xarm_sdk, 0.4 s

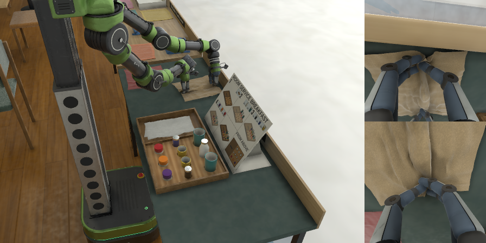R 477 243 14, 0 -1 -100, 6 -100 1, 0, tips 0 -6 141, 12 -4 144, -12 8 142. L 670 263 16, 0 1 -100, 5 -100 -1, 0, tips 0 -4 141, 12 -15 145, -12 -17 144. Base. Camera 105 -1379 1135, 17 76 -63, 98 -22 -1
right.set_servo_cartesian([476.7, 242.9, 14.1, 179.6, -0.1, 3.2])
right.set_gripper_position(0)
right.move_thumb(0.0, -5.8, 141.0)
right.move_index(11.5, -4.3, 143.9)
right.move_middle(-11.5, 8.0, 142.2)
left.set_servo_cartesian([669.9, 263.3, 15.7, -179.7, -0.1, 3.1])
left.set_gripper_position(0)
left.move_thumb(0.0, -4.5, 141.4)
left.move_index(11.5, -14.9, 145.3)
left.move_middle(-11.5, -17.2, 143.8)
base.move(0.0, 0.0, 0.0)

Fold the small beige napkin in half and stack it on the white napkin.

right.set_servo_cartesian([477.0, 243.3, 15.2, 179.5, 0.1, 3.2])
right.move_thumb(0.0, 7.1, 134.9)
right.move_index(11.5, -17.2, 137.1)
right.move_middle(-11.5, 2.0, 140.2)
left.set_servo_cartesian([669.2, 263.6, 15.3, -179.8, 0.1, 3.1])
left.move_thumb(0.0, -19.4, 132.4)
left.move_index(11.5, 2.1, 139.3)
left.move_middle(-11.5, -8.2, 141.2)
base.move(0.0, -0.1, 0.0)
